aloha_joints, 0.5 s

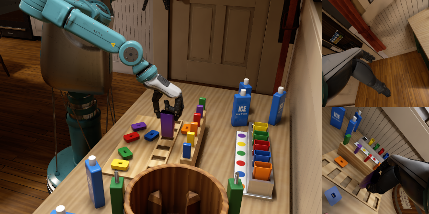R joints 64 131 -80 117 90 -25 22, 302 -612 141, 0 0 -100, 90 -44 0, 24, tips 15 19 124, 15 71 125, 7 44 68. L joints 107 45 -52 141 84 -115 87, 398 173 304, 0 0 -100, -100 0 0, 96, tips 15 12 123, 21 -106 124, 4 -106 125. Torso joints 194. Base. Camera 123 -1430 628, 16 86 -48, 98 -18 0
[1.860, 0.790, -0.912, 2.468, 1.467, -2.014, 1.519, 1.00, 0.015, 0.012, 0.123, 0.021, -0.106, 0.124, 0.004, -0.106, 0.125, 1.124, 2.281, -1.398, 2.037, 1.564, -0.437, 0.380, 0.25, 0.015, 0.019, 0.124, 0.015, 0.071, 0.125, 0.007, 0.044, 0.068, 0.194, 0.000, 0.000, 0.000]

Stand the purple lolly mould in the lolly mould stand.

[1.859, 0.791, -0.913, 2.468, 1.466, -2.012, 1.518, 1.00, 0.015, 0.012, 0.123, 0.021, -0.106, 0.124, 0.004, -0.106, 0.125, 0.999, 2.118, -0.936, 1.875, 1.664, -0.765, 0.424, 0.09, 0.016, 0.033, 0.121, 0.016, 0.057, 0.122, 0.007, 0.044, 0.064, 0.194, 0.000, 0.000, 0.000]
